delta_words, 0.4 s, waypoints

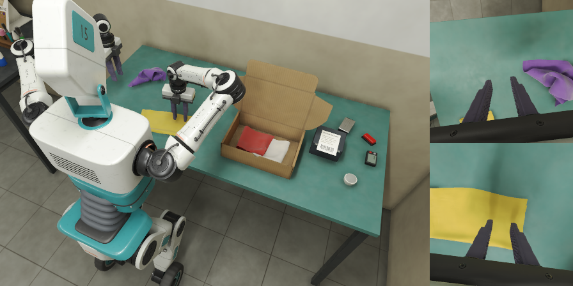R -149 968 938, -4 100 1, 98 4 -21, 37. L -454 890 1135, 0 100 0, 34 0 94, 39. Base. Camera 1018, 0 77 63, 100 -1 0

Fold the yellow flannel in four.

R right 35 down 9 near 7 ccw 1 tipleft 1 L down 1 tipaway 0 B500500500
